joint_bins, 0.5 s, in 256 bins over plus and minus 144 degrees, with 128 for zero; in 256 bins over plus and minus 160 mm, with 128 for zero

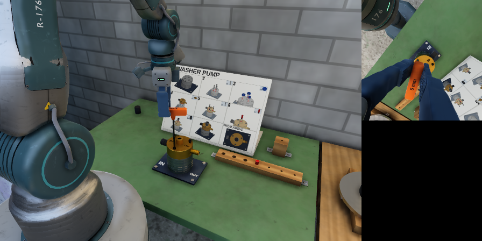R joints 3 9 130 0 42 63, 406 -22 251, -1 0 -100, 92 40 -1, 19. Torso joints 253. Base. Camera -146 -342 601, 77 37 -52, 43 -90 -2

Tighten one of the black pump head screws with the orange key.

128 129 127 128 128 144 0 128 128 128 128
